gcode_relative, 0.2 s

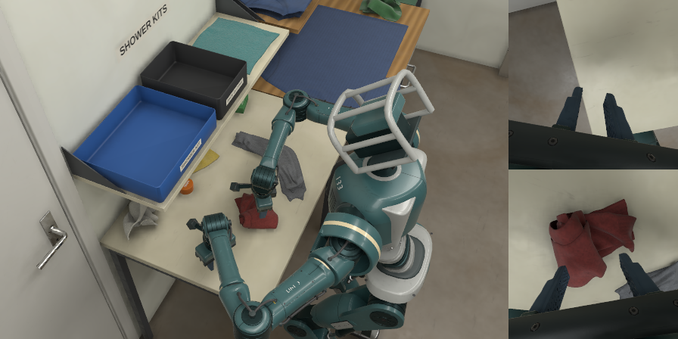R 376 19 860, 15 -22 -96, 57 -78 27, 70. L 398 289 890, 7 -3 -100, -42 -91 0, 30. Base. Camera -55 982 2255, 28 -59 -76, -91 -41 -1

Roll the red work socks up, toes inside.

T1 G91 G1 X-1.9 Y3.1 Z-3.8 A0.5 B0.5 C0.0 S81.8
